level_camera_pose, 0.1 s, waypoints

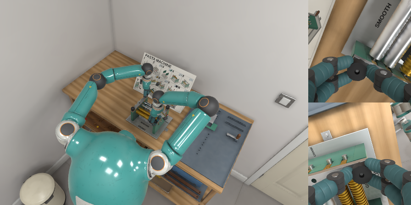R 80 1102 744, 0 100 1, -75 0 -66, 13, tips 0 -15 145, 12 14 146, -12 16 146. L 14 1102 961, 0 100 0, -15 0 -99, 14, tips 0 15 145, 12 -16 146, -12 -16 146. Base. Camera 1249, 5 78 63, 100 -6 0
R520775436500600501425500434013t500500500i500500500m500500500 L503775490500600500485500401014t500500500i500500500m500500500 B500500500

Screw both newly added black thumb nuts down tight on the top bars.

R520775436500600501400500495000t500524488i500480491m500479491 L503775490500600501426501433000t500476488i500520491m500520492
